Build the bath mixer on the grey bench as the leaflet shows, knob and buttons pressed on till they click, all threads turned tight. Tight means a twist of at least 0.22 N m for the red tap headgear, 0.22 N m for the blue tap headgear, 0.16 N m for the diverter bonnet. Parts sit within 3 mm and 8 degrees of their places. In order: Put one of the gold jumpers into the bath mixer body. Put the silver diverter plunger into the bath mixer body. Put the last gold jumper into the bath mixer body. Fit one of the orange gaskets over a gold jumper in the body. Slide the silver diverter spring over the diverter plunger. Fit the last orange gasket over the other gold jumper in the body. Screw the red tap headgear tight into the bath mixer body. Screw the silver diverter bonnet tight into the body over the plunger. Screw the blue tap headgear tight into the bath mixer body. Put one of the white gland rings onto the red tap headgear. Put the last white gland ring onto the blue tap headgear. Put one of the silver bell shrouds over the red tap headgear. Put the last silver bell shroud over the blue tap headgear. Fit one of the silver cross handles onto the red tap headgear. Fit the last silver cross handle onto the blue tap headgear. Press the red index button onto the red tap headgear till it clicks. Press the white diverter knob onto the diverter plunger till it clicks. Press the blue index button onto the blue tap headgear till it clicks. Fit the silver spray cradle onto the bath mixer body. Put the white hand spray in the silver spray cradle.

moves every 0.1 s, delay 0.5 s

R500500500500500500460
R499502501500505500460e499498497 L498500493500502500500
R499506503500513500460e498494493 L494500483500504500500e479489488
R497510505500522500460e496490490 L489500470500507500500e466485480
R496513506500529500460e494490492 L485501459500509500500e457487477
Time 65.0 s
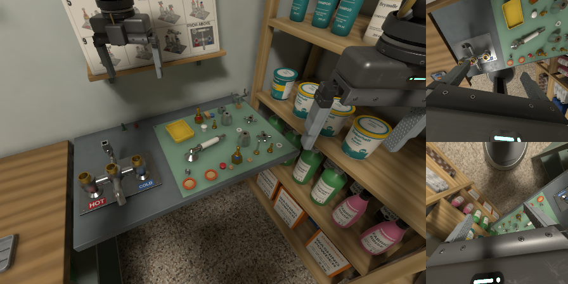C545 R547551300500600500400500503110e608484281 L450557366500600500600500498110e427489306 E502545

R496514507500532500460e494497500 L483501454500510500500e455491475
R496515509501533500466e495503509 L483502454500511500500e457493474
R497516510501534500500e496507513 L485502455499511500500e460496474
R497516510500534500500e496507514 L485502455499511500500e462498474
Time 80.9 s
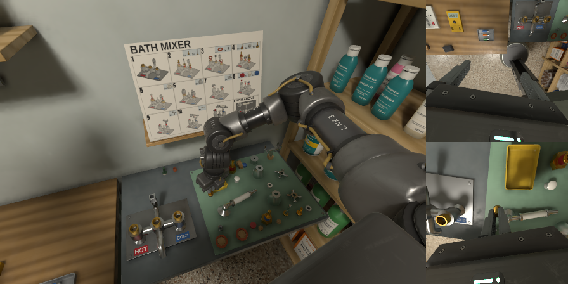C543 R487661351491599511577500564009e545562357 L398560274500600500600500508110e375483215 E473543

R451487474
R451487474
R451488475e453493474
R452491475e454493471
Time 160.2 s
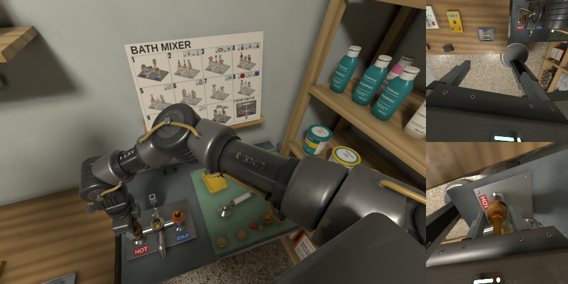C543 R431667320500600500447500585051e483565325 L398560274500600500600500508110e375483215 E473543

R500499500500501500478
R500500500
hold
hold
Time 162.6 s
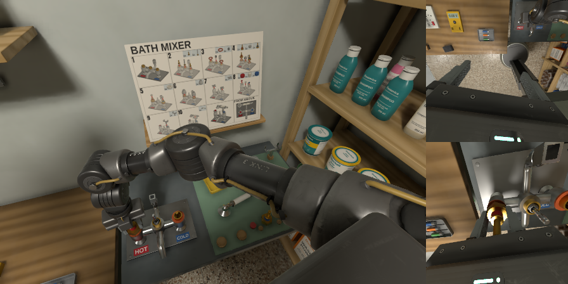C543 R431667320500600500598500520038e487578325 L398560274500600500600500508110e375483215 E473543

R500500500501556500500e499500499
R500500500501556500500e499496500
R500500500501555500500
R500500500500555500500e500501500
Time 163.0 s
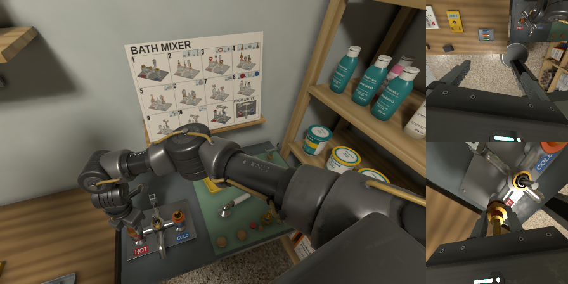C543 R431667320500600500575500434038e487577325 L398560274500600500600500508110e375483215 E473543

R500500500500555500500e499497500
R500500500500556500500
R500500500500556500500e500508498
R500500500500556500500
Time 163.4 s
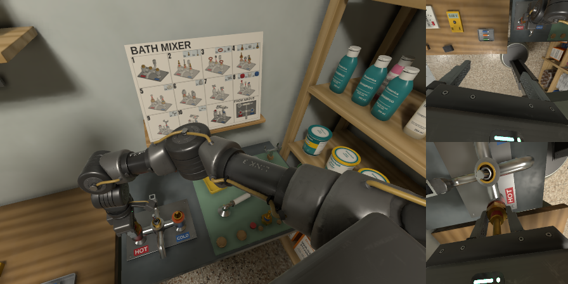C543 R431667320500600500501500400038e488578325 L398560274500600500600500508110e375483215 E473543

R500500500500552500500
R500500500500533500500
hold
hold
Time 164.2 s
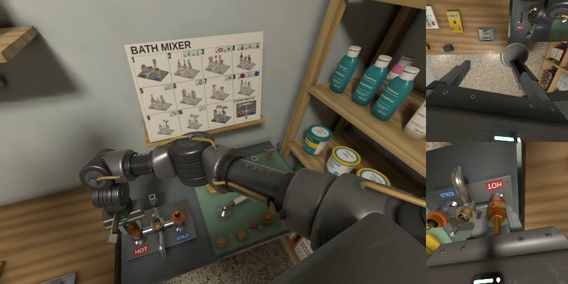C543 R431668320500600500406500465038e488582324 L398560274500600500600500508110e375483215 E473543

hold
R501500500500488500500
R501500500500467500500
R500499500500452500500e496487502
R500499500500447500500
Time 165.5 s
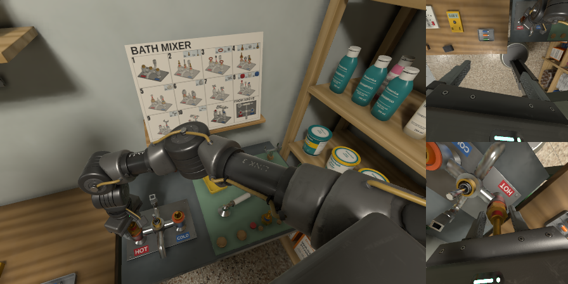C543 R431668320500600500491500400050e487575326 L398561274500600500600500508110e375484215 E473543

R500500500500446500500
R500500500500446500500e498493499
R500500500500446500500e498497499
R500499500500447500500e499500500
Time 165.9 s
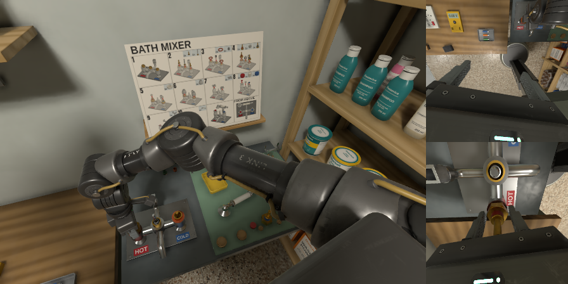C543 R431668320500600500566500425050e485569325 L398560274500600500600500508110e375483215 E473543

R500499500500446500500e501501501
R501500501500445500500e500501501
R501500501500446500500e501500501
R500500500500446500500e501499500
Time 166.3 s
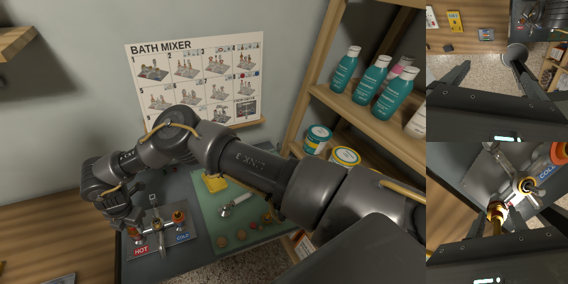C543 R431668320500600500600500495050e483565325 L398560274500600500600500508110e375483215 E473543

R500500499500446500500e500500500
R500499500500446500500e500500500
R500500500500446500500e500501500
R500500500500446500500e500500500
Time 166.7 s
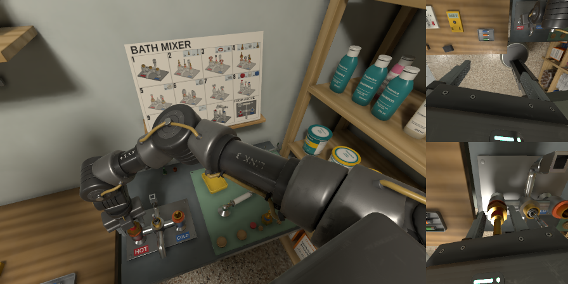C543 R431668320500600500572500569050e484566325 L398560274500600500600500508110e375483215 E473543

R501500500500446500500e498498500
R500499500500447500500e500499500
R500500500500458500500e500502500
R501501500500479500500
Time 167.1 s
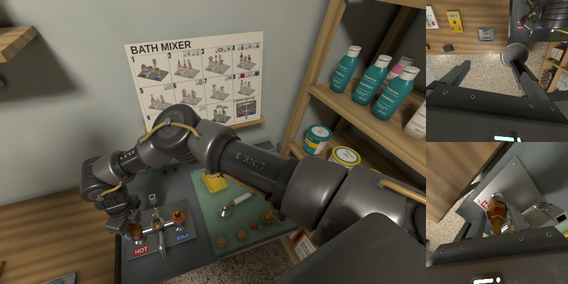C543 R431668320500600500490500600050e484566325 L398560274500600500600500508110e375484215 E473543

hold
hold
R500499500500500500478
hold
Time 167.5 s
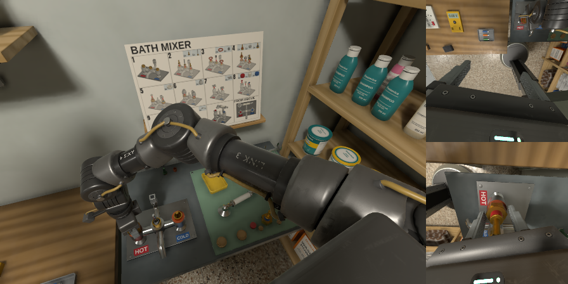C543 R431667320500600500430500571050e484566325 L398560274500600500600500508110e375483215 E473543

hold
hold
hold
hold
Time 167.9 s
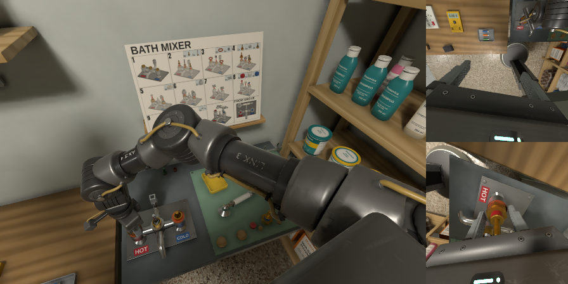C543 R431668320500600500423500563050e484566325 L398560274500600500600500508110e375484215 E473543

R500500500500512500500
R500500500500534500500
R500500500500549500500
R500500500500554500500
R500500500500555500500
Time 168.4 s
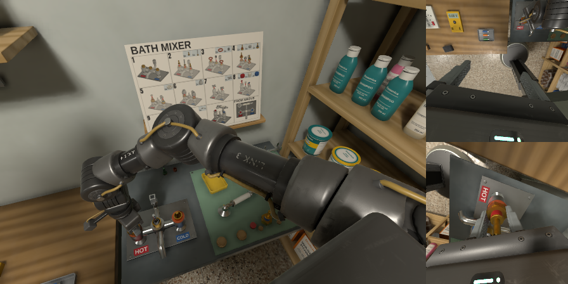C543 R431668320500600500424500565038e484565325 L398560274500600500600500508110e375484215 E473543

R500500500500555500500
R499500500500554500500
R500500500500554500500
R500500500500555500500
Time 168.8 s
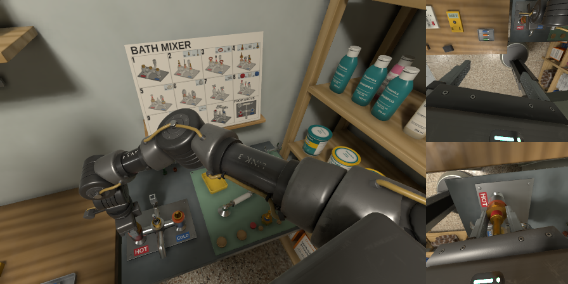C543 R432668320500600500485500599038e485570326 L398560274500600500600500508110e375483215 E473543

R500500500500555500500e502507499
R500500500501554500500e500502499
R500500500501554500500e501499500
R500500500501554500500e498499499
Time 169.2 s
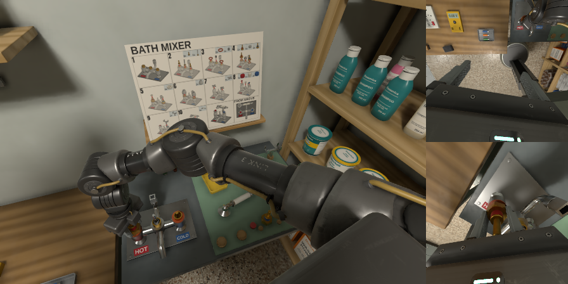C543 R431668320500600500561500579038e487576325 L398560274500600500600500508110e375484215 E473543

R500500500501554500500e500500499
R500500500501554500500e500501499
R500500501501554500500e500498500
R500500500501554500500
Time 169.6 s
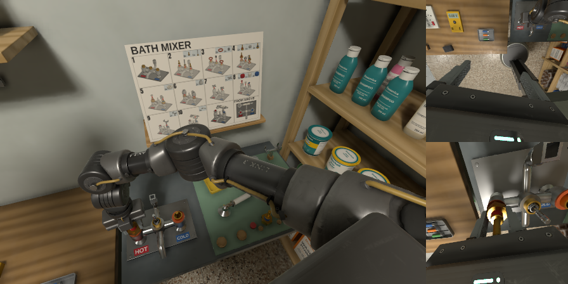C543 R431668320500600500600500510038e488578325 L398560274500600500600500508110e375484215 E473543

R500500500501554500500e500501499
R501500500500555500500e498499500
R501500500500555500500e498498500
R501500500501554500500e500500500
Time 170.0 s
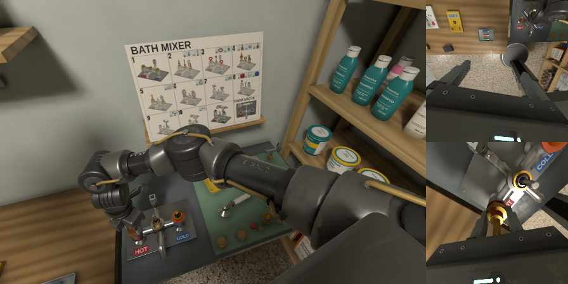C543 R431668320500600500582500443038e487578325 L398560274500600500600500508110e375483215 E473543

R501500500500555500500e499500500
R501500500500554500500e499500500
R501500500500554500500e500501500
R501500500500554500500
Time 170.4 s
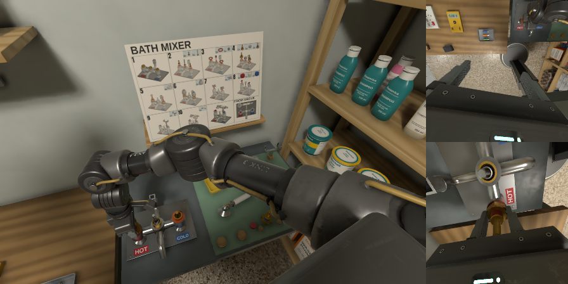C543 R431668320500600500515500401038e488578325 L398560274500600500600500508110e375483215 E473543

R501500500500555500500
R501500499500543500500
R500500499500521500500
hold
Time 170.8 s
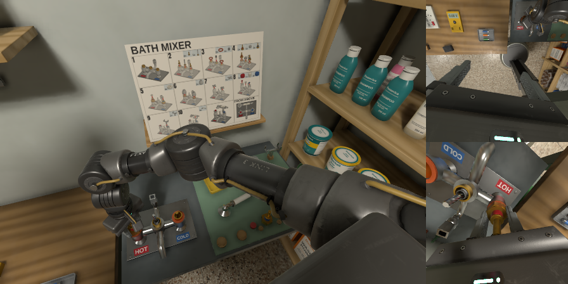C543 R431668320500600500439500421038e488578325 L398560274500600500600500508110e375483215 E473543

hold
hold
R500500499500499500512
hold
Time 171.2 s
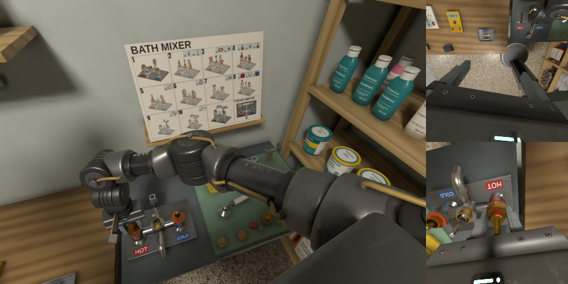C544 R431668320500600500405500468038e489582324 L398560274500600500600500508110e375483215 E473543

hold
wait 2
R501500501
R501500501500488500500
R500500500500467500500
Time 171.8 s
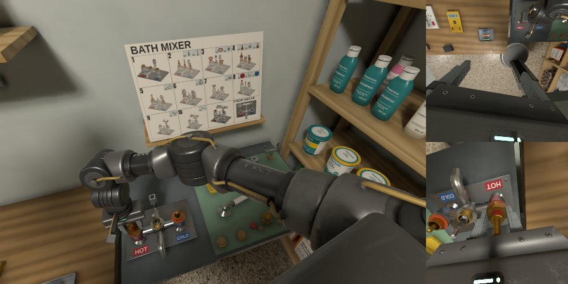C543 R431668320500600500405500468048e488582324 L398560274500600500600500508110e375483215 E473543

R500500500500452500500e496487502
R500499500500447500500
R500499500500446500500
R500500500500445500500
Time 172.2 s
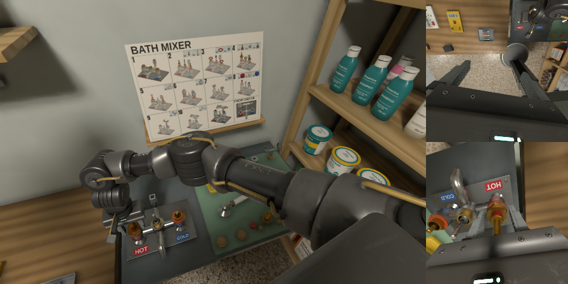C543 R432668320500600500408500462050e488582325 L398560274500600500600500508110e375483215 E473543

R500500500500446500500
R500500500500446500500
R500499500500446500500e493484499
R500499500500446500500
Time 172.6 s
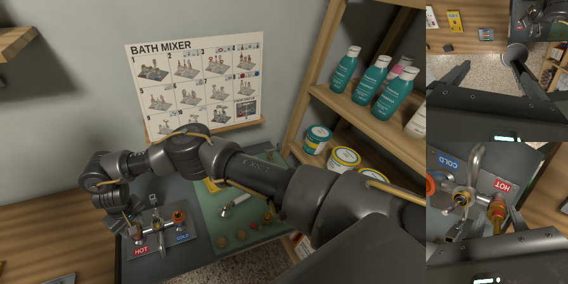C543 R431668320500600500459500409050e487577326 L398560274500600500600500508110e375483215 E473543

R500499500501446500500
R500500500500446500500
R501500500500446500500e498493500
R501500500500446500500e498497500
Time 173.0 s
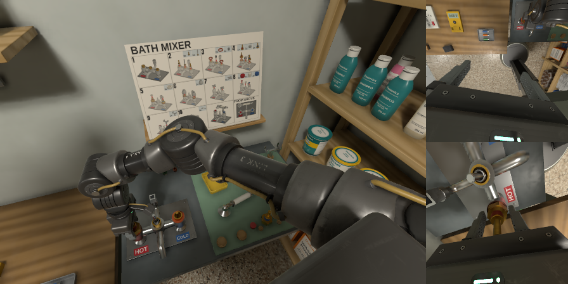C543 R431668320500600500538500407050e485571325 L398560274500600500600500508110e375483215 E473543

R500500500500446500500e500500500
R500499500500446500500e499499500
R500500500500446500500e500501500
R500500500500447500500e500501500
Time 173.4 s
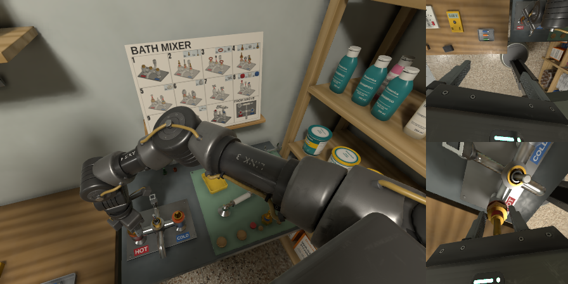C543 R432668320500600500596500472050e484566325 L398560274500600500600500508110e375483215 E473543

R500500500500446500500e500501500
R500500501500445500500e500500500
R500500501500446500500e500500500
R501500500500447500500e501501501
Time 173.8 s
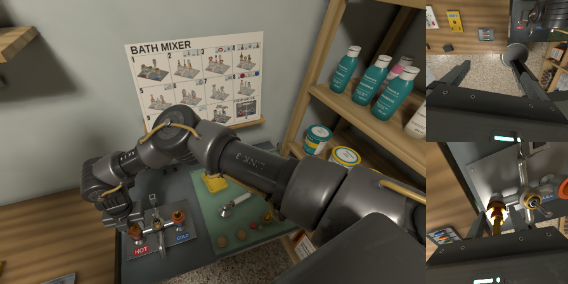C543 R431668320500600500587500550050e483566325 L398560274500600500600500508110e375484215 E473543

R501499499500446500500e501500501
R500500500500446500500e500500500
R500500500500446500500e500500500
R500500500500446500500e500499500
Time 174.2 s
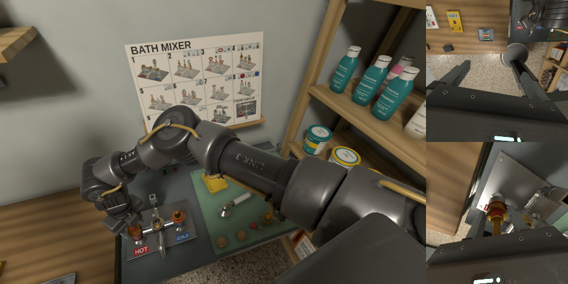C543 R431668320500600500533500594050e483566325 L398560274500600500600500508110e375484215 E473543

R500499500500458500500e500500500
R500500500500480500500
R501500500500495500500
hold
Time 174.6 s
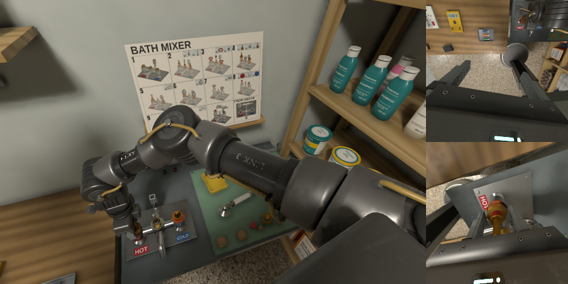C543 R431668320500600500455500589050e483566325 L398560274500600500600500508110e375483215 E473543

R500500500500500500478
hold
hold
hold
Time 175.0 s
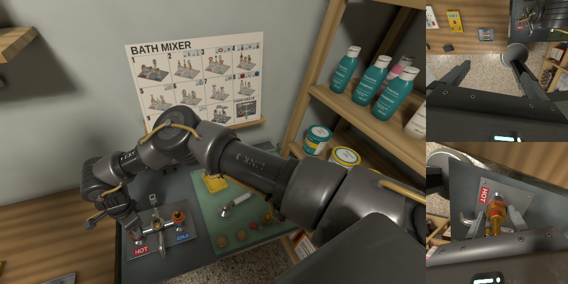C543 R432668320500600500425500566050e484566325 L398560274500600500600500508110e375484215 E473543

hold
hold
R500500500500512500500
R500500500500534500500
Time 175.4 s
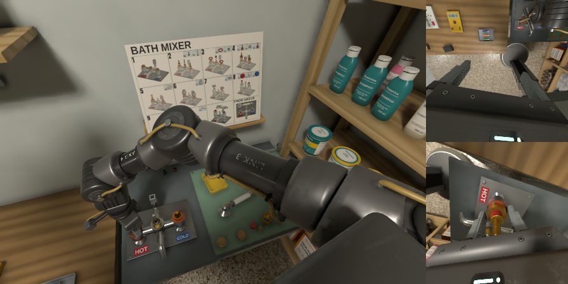C543 R431668320500600500425500566039e484566325 L398560274500600500600500508110e375484215 E473543

R500500500500549500500
R500500500500553500500
R500500500500553500500
R500500500500554500500
R500500500500554500500
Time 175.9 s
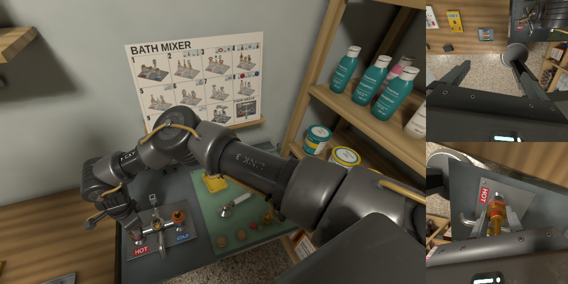C543 R431668320500600500434500575039e484568325 L398560274500600500600500508110e375484215 E473543

R500500500500554500500
R500500500500554500500
R500500500501554500500e503507499
R500500500501553500500e502501500
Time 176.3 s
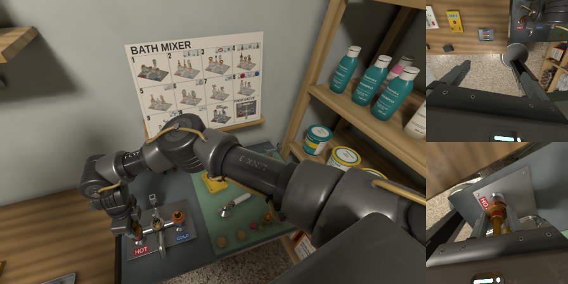C543 R431668320500600500507500600039e486574325 L398560274500600500600500508110e375484215 E473543

R500500500501554500500e501499500
R500500500501554500500e499500499
R500500500501553500500e499500499
R500500500500554500500e501500500
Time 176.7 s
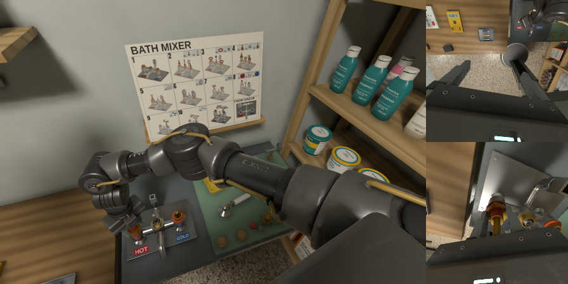C543 R431668320500600500583500556039e487578325 L398560274500600500600500508110e375483215 E473543

R500500500500554500500e500500500
R500500500500554500500e500498500
R500500500500553500500
R500500500500554500500e500501499
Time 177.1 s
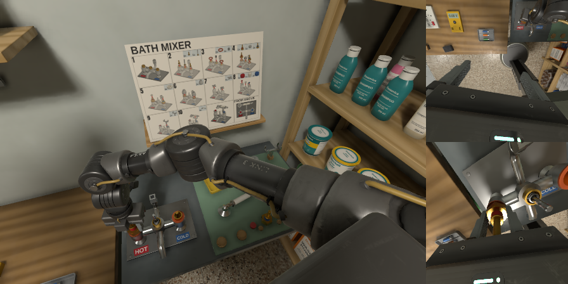C543 R431668320500600500598500479039e487578325 L398560274500600500600500508110e375483215 E473543

R500500500500553500500e500500500
R500500500500554500500e500500500
R500500500500554500500e500499500
R500500500500553500500e500500500
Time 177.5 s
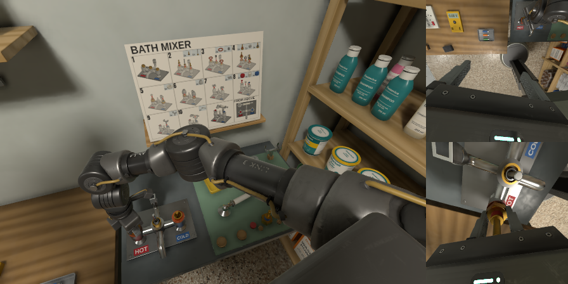C543 R431668320500600500552500415039e487579325 L398560274500600500600500508110e375483215 E473543

R500500500501554500500e500500500
R500500500501554500500
R500500500501553500500
R500500500500541500500
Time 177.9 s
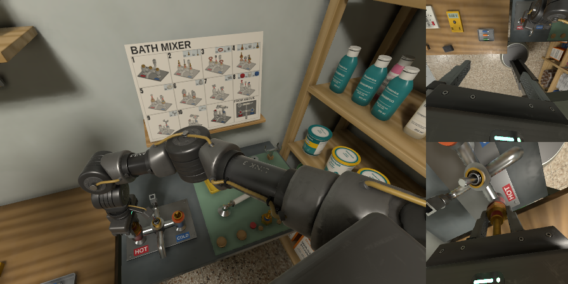C543 R431668320500600500485500401039e487579325 L398560274500600500600500508110e375483215 E473543

R500500500500522500500
hold
hold
hold
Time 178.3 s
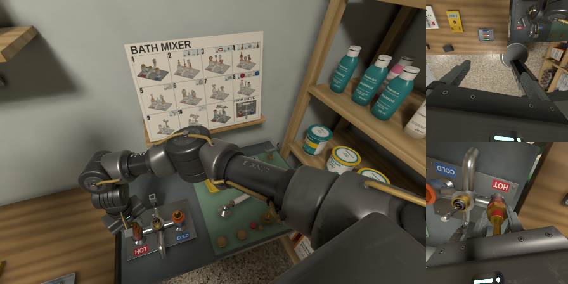C544 R431668320500600500414500450039e488581324 L398560274500600500600500508110e375483215 E473543

R500500500500499500512
hold
hold
hold
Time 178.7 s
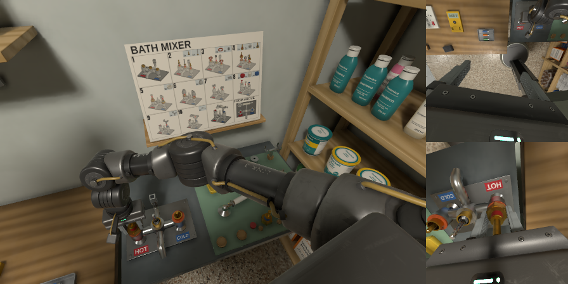C543 R431668320500600500405500467039e488582324 L398560274500600500600500508110e375483215 E473543

R501500500500490500500
R501499500500471500500
R500499500500458500500e497488502
R500500500500454500500
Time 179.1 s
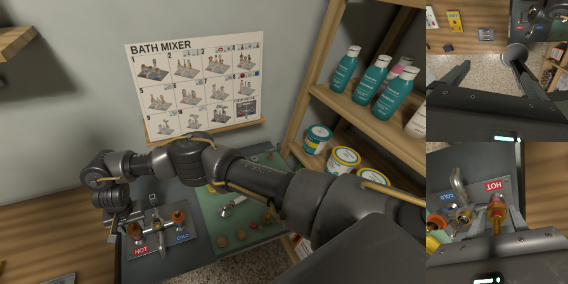C543 R431668320500600500406500467051e488582324 L398560274500600500600500508110e375483215 E473543

R500500500500454500500
R500500500500453500500
R500499500500463500500
R500499499500482500500
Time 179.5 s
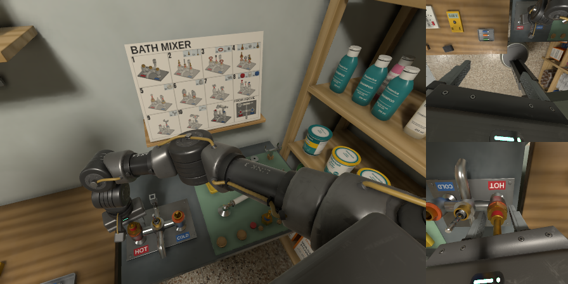C543 R431668320500600500424500435051e488580325 L398560274500600500600500508110e375483215 E473543

hold
R500500500
R500500500500501500478
hold
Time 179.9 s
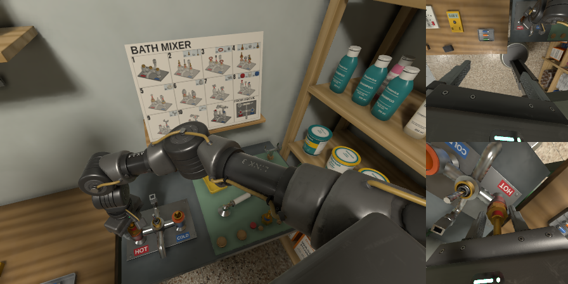C543 R431668320500600500478500403051e487576325 L398560274500600500600500508110e375483215 E473543

R500500500500500500500
hold
hold
hold
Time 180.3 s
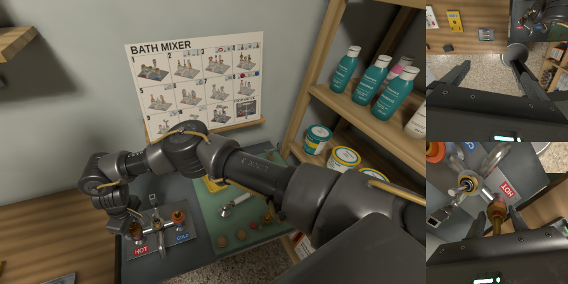C543 R431668320500600500481500402050e487576325 L398560274500600500600500508110e375483215 E473543

R500500500500507500500
R500500500500518500500
R500500500500527500500
R500500500500529500500
R500500500500528500500e501503499
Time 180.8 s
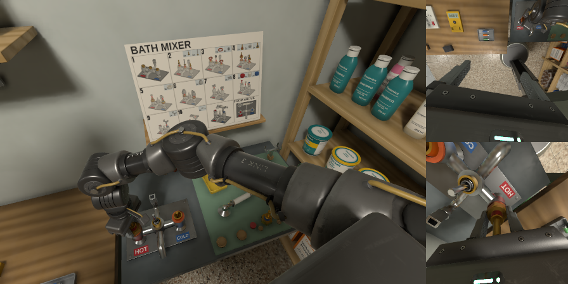C543 R431668320500600500480500402038e486576325 L398560274500600500600500508110e375483215 E473543

R500500500500526500500
R500500500500523500500
R500500500500519500500
R500500500500513500500
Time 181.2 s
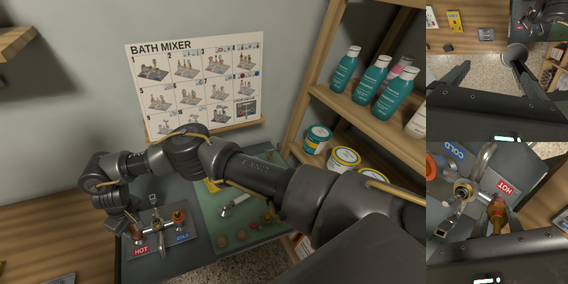C543 R431668320500600500449500414038e487578325 L398560274500600500600500508110e375483215 E473543

R500500500500506500500
hold
hold
R500500500500504500500
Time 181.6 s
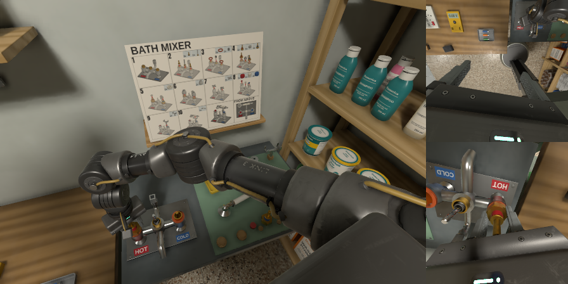C543 R431669320500600500423500436038e488580324 L398560274500600500600500508110e375484215 E473543

R500500500500508500500
R500500500500506500500
hold
hold
